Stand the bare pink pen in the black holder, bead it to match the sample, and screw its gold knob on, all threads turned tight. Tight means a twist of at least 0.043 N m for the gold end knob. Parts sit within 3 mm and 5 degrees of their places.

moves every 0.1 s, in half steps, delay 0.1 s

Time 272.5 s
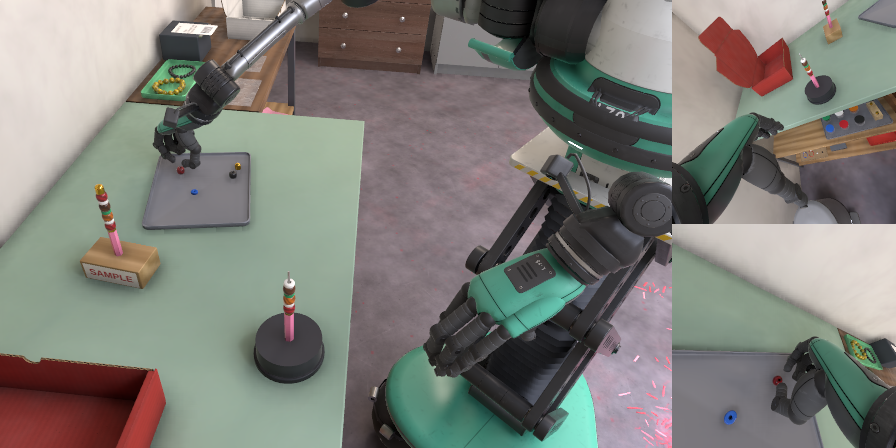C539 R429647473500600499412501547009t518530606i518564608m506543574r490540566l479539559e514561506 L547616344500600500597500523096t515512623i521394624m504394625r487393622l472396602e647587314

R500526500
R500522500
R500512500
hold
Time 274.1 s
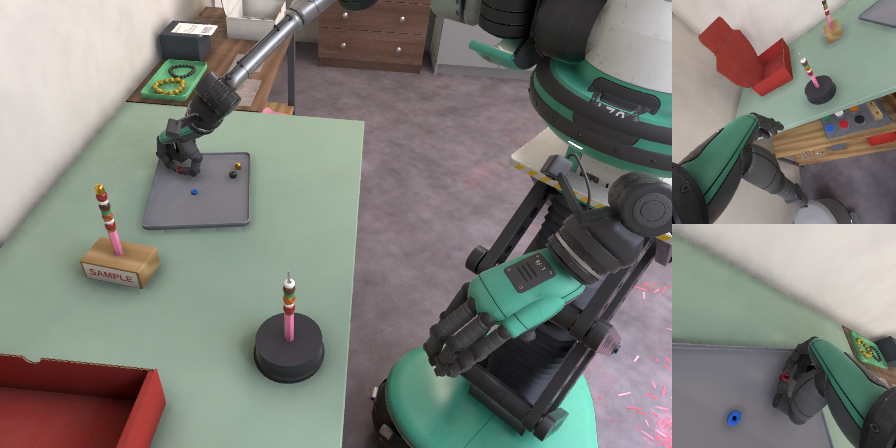C539 R429652473500600499412501547003t518533605i518560607m506543571r490540563l479539557e513562504 L547616344500600500597500523096t515512623i521394624m504394625r487393622l472396602e647587314

Rm500500497l500500498
Rm500500497r500500497l500501498
R500498500
R500484500t500502500i500496498m500500497r500501498l500501498
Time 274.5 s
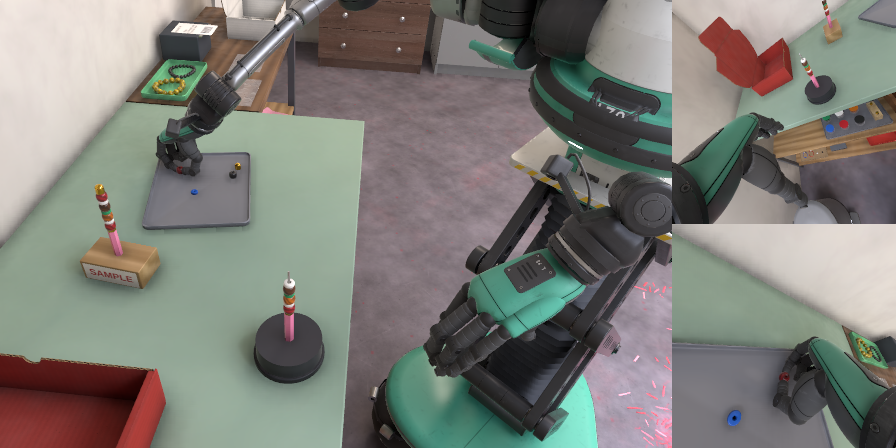C539 R429652473500600499412501547003t518534605i519560608m506544567r490540560l479540554e513562504 L547616344500600500597500523096t515512623i521394624m504394625r487393622l472396602e647587314

R501464498
R509446485
R520436464m500501499r500501499l500501499
R539442433
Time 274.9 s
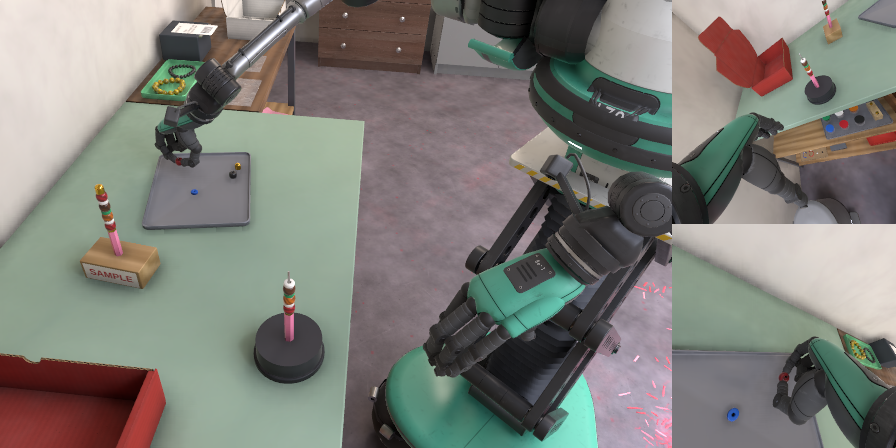C539 R430644471500600499412501547003t517533606i518559608m506544565r490541558l479540552e514561507 L547616344500600500597500523096t515512623i521394624m504394625r487393622l472396602e647587314

R555450404
R565458387
R568458383
R569460384
